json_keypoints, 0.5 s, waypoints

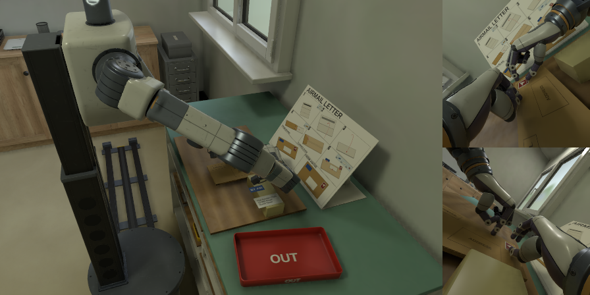R 537 -93 50, 3 70 -72, 4 72 70, 18, tips 15 32 124, 24 64 126, 7 64 126, -10 40 66, -21 39 59. L 485 -60 38, 43 0 -90, -90 0 -43, 0, tips 21 -44 80, 18 -42 122, 7 -44 74, -10 -40 66, -23 -38 59. Base. Camera 58 -1005 854, 27 76 -60, 95 -32 2
{"right": {"points": [532.7, -176.7, 135.7, 535.9, -106.6, 36.6, 537.4, -79.7, 62.7], "thumb": [15.2, 31.6, 124.0], "index": [24.0, 64.2, 125.6], "middle": [6.5, 64.2, 125.5], "ring": [-9.8, 40.3, 66.0], "little": [-21.0, 39.2, 59.3]}, "left": {"points": [434.2, -59.5, 146.8, 476.4, -60.1, 34.0, 494.5, -60.1, 42.6], "thumb": [21.1, -44.0, 80.2], "index": [18.2, -41.8, 122.2], "middle": [6.5, -43.8, 74.1], "ring": [-9.8, -40.0, 66.0], "little": [-22.6, -38.4, 59.3]}, "base": [0.0, 0.0, 0.000]}

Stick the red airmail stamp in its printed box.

{"right": {"points": [533.1, -168.9, 128.9, 535.6, -102.9, 25.8, 537.5, -68.0, 59.7], "thumb": [15.2, 21.1, 126.0], "middle": [6.8, 63.7, 125.6], "ring": [-10.0, 40.3, 65.7], "little": [-20.5, 39.2, 58.6]}, "left": {"points": [436.2, -57.4, 142.1, 478.3, -58.0, 29.2, 496.4, -58.1, 37.7], "thumb": [21.1, -44.1, 80.0], "index": [15.6, -46.9, 123.5], "ring": [-9.9, -40.0, 65.9], "little": [-22.6, -38.4, 59.2]}, "base": [0.0, -0.7, 0.000]}
